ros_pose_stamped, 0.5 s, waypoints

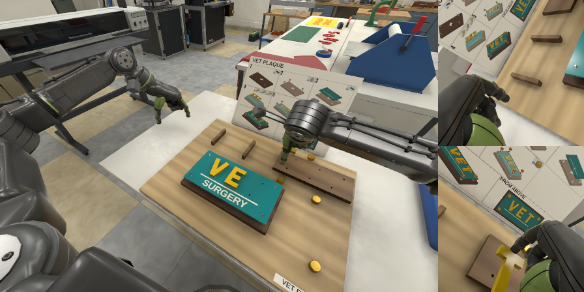R 534 -6 123, 1 0 -100, 99 -16 1, 43, tips 15 8 125, 15 87 126, 6 45 62, -10 42 56, -22 41 51. L 508 389 158, 0 0 -100, -72 70 0, 61, tips 15 5 124, 15 -98 125, 6 -44 74, -10 -40 66, -21 -39 59. Base. Camera 98 35 527, 65 29 -70, 40 -92 0
right_pose: {position: {x: 0.5340, y: -0.0057, z: 0.1226}, orientation: {x: 0.760, y: 0.650, z: 0.004, w: 0.002}}
right_gripper: {position: 0.0433}
right_thumb: {thumb_x: 0.0152, thumb_y: 0.0079, thumb_z: 0.1246}
right_index: {index_x: 0.0151, index_y: 0.0868, index_z: 0.1256}
right_middle: {middle_x: 0.0061, middle_y: 0.0455, middle_z: 0.0625}
right_ring: {ring_x: -0.0101, ring_y: 0.0423, ring_z: 0.0562}
right_little: {little_x: -0.0218, little_y: 0.0415, little_z: 0.0513}
left_pose: {position: {x: 0.5081, y: 0.3892, z: 0.1579}, orientation: {x: 0.389, y: -0.921, z: -0.001, w: 0.001}}
left_gripper: {position: 0.0605}
left_thumb: {thumb_x: 0.0150, thumb_y: 0.0046, thumb_z: 0.1244}
left_index: {index_x: 0.0150, index_y: -0.0983, index_z: 0.1251}
left_middle: {middle_x: 0.0062, middle_y: -0.0437, middle_z: 0.0742}
left_ring: {ring_x: -0.0096, ring_y: -0.0403, ring_z: 0.0660}
left_little: {little_x: -0.0214, little_y: -0.0393, little_z: 0.0594}
base: {forward: 0.0000, left: 0.0000, turn_left: 0.000}

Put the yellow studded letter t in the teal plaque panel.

right_pose: {position: {x: 0.4305, y: 0.0469, z: 0.1165}, orientation: {x: 0.761, y: 0.648, z: 0.003, w: 0.003}}
right_gripper: {position: 0.0280}
right_thumb: {thumb_x: 0.0160, thumb_y: 0.0248, thumb_z: 0.1236}
right_index: {index_x: 0.0159, index_y: 0.0713, index_z: 0.1256}
right_middle: {middle_x: 0.0061, middle_y: 0.0442, middle_z: 0.0633}
right_ring: {ring_x: -0.0102, ring_y: 0.0425, ring_z: 0.0559}
right_little: {little_x: -0.0214, little_y: 0.0415, little_z: 0.0513}
left_pose: {position: {x: 0.5081, y: 0.3890, z: 0.1575}, orientation: {x: 0.392, y: -0.920, z: -0.004, w: 0.004}}
left_gripper: {position: 0.0607}
left_thumb: {thumb_x: 0.0150, thumb_y: 0.0043, thumb_z: 0.1246}
left_index: {index_x: 0.0149, index_y: -0.0986, index_z: 0.1251}
left_middle: {middle_x: 0.0062, middle_y: -0.0437, middle_z: 0.0743}
left_ring: {ring_x: -0.0097, ring_y: -0.0405, ring_z: 0.0665}
left_little: {little_x: -0.0212, little_y: -0.0391, little_z: 0.0599}
base: {forward: 0.0000, left: 0.0001, turn_left: 0.000}
